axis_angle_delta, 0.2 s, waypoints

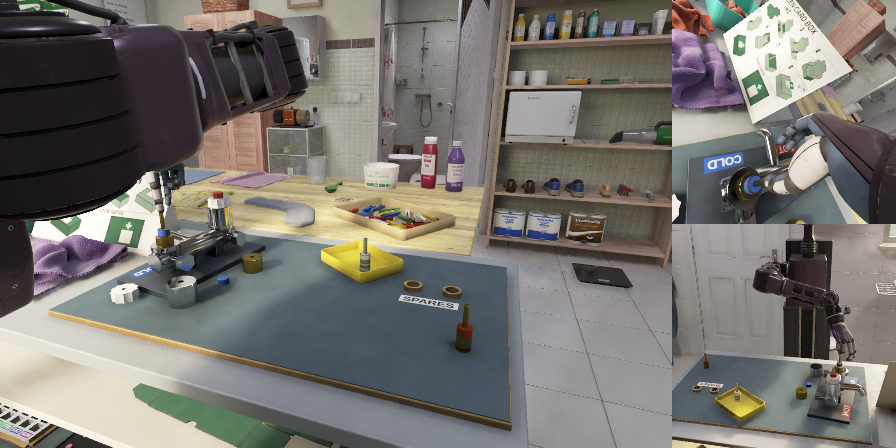R 536 146 958, 0 0 -100, 86 50 -1, 41, tips 11 13 104, 20 66 105, 5 67 105, -8 34 56, -18 33 50. Base. Camera -114 -383 1155, 92 26 -30, 27 -96 -1

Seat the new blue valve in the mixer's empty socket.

position: 0.0 0.0 -0.1; rotation: 0.46 -0.88 -0.10 0.4; gripper: 4.2; thumb: 0.5 -0.2 0.1; index: 0.0 -0.2 0.0; middle: 0.0 -0.2 0.0; little: 0.0 0.0 0.0
base: 0.0 0.0 0.0
